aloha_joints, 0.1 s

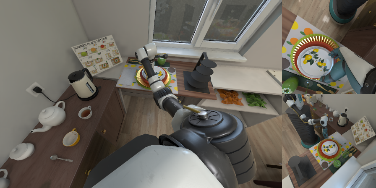R joints 41 22 74 8 -104 -142, 556 -483 180, 53 -58 -62, -41 46 -79, 82, tips 15 -1 124, 21 96 125, 4 97 125, -13 97 122, -28 98 106. Torso joints 451. Base. Camera 56 -45 681, 51 -33 -79, -54 -84 0
[0.718, 0.377, 1.294, 0.136, -1.822, -2.478, 0.86, 0.015, -0.001, 0.124, 0.021, 0.096, 0.125, 0.004, 0.097, 0.125, -0.013, 0.097, 0.122, -0.028, 0.098, 0.106, 0.451, 0.000, 0.000, 0.000]

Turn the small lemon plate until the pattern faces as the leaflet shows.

[0.717, 0.377, 1.297, 0.136, -1.823, -2.478, 0.88, 0.015, -0.003, 0.124, 0.021, 0.096, 0.125, 0.004, 0.096, 0.125, -0.013, 0.098, 0.122, -0.028, 0.098, 0.106, 0.451, 0.000, 0.000, 0.000]
